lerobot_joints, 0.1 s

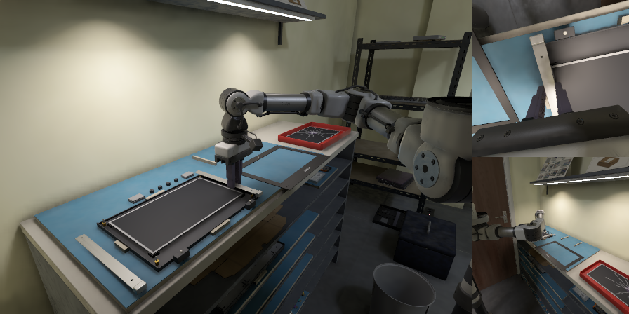R joints 62 95 -83 112 -84 94 -124, 700 -47 46, 2 0 -100, 10 99 0, 19. Torso joints 580. Base. Camera 345 513 376, 49 -79 -36, -85 -52 -2
{"j1.pos": 62.0, "j2.pos": 95.2, "j3.pos": -83.2, "j4.pos": 111.7, "j5.pos": -83.7, "j6.pos": 93.5, "j7.pos": -124.1, "grip.pos": 17, "t1.pos": 580.0, "forward.pos": 0.0, "left.pos": 0.0, "turn_left.pos": 0.0}

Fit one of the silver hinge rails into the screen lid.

{"j1.pos": 62.6, "j2.pos": 95.1, "j3.pos": -83.3, "j4.pos": 112.6, "j5.pos": -84.2, "j6.pos": 93.1, "j7.pos": -122.8, "grip.pos": 11, "t1.pos": 579.9, "forward.pos": 0.0, "left.pos": -0.2, "turn_left.pos": 0.0}
